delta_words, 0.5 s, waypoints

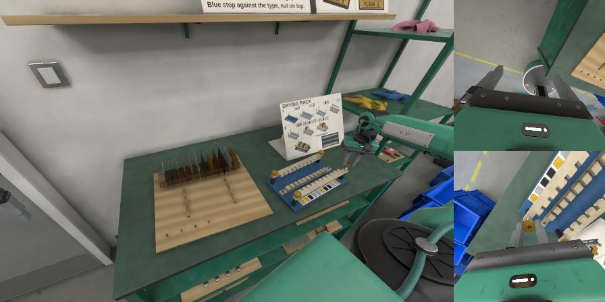R 533 515 569, -1 100 0, -96 -1 28, 25. L -509 361 186, 0 100 0, 85 0 53, 110. Base. Head -32 38. Camera 624, 0 62 78, 100 0 0

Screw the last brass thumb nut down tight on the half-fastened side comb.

R right 2 down 6 near 1 tipaway 0 close 9 L right 0 tipaway 0 B500500500
